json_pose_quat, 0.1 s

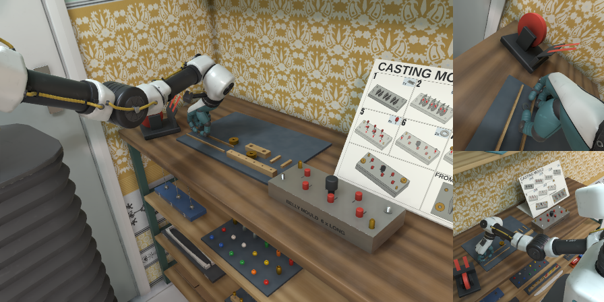R 602 -57 10, -7 1 -100, 16 99 0, 11, tips 17 29 106, 18 65 108, 7 44 74, -10 40 66, -22 39 59. Base. Camera -99 -854 522, 63 61 -48, 65 -75 -10
{"arm": {"position": [0.602, -0.057, 0.010], "rotation": [0.035, -0.080, -0.996, -0.003], "gripper": 0.011, "thumb": [0.017, 0.029, 0.106], "index": [0.018, 0.065, 0.108], "middle": [0.007, 0.044, 0.074], "ring": [-0.010, 0.040, 0.066], "little": [-0.022, 0.039, 0.059]}, "base": [0.000, 0.000, 0.000]}

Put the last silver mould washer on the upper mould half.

{"arm": {"position": [0.603, -0.058, 0.001], "rotation": [0.034, -0.080, -0.996, -0.003], "middle": [0.006, 0.044, 0.074], "little": [-0.021, 0.040, 0.059]}}
